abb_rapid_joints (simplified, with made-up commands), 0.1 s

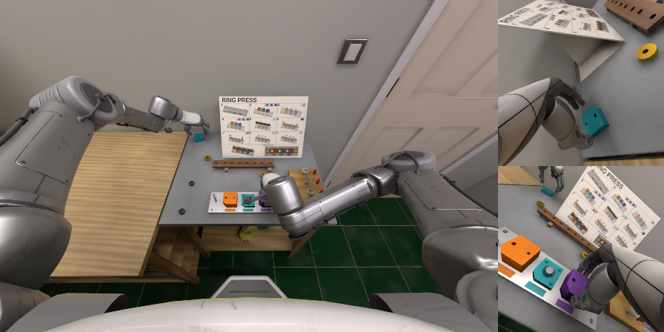R joints 58 41 -93 141 17 -101 111, 447 -64 56, 0 0 -100, 100 0 0, 43, tips 14 21 134, 26 80 135, 8 80 135, -11 47 60. L joints 87 39 -144 52 39 33 46, 838 272 44, 33 10 -94, -30 95 0, 61, tips 12 -12 134, 26 -89 135, 7 -89 135, -11 -43 71. Torso joints 713. Base. Head 0 50. Camera 134 0 607, 64 0 -77, 0 -100 0
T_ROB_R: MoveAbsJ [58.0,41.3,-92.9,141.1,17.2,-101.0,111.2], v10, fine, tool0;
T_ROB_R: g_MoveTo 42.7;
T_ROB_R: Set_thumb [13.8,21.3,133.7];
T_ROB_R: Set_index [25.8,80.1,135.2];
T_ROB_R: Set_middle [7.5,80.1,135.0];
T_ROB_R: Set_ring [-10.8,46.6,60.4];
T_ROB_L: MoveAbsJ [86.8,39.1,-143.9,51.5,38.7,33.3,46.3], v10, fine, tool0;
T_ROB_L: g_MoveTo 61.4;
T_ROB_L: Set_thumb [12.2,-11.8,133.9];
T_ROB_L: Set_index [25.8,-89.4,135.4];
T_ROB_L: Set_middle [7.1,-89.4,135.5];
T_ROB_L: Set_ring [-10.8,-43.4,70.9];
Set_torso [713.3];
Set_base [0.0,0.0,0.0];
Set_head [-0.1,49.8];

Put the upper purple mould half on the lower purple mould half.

T_ROB_R: MoveAbsJ [57.7,41.4,-93.1,140.7,16.8,-100.7,111.1], v20, fine, tool0;
T_ROB_R: g_MoveTo 27.9;
T_ROB_R: Set_thumb [14.8,59.3,120.7];
T_ROB_R: Set_index [23.2,60.9,130.3];
T_ROB_R: Set_middle [6.6,61.6,129.0];
T_ROB_R: Set_ring [-10.8,46.7,60.4];
T_ROB_L: g_MoveTo 61.1;
T_ROB_L: Set_thumb [12.2,-12.5,133.7];
T_ROB_L: Set_index [25.8,-89.5,135.4];
T_ROB_L: Set_middle [7.1,-89.5,135.5];
T_ROB_L: Set_ring [-10.8,-43.8,71.3];
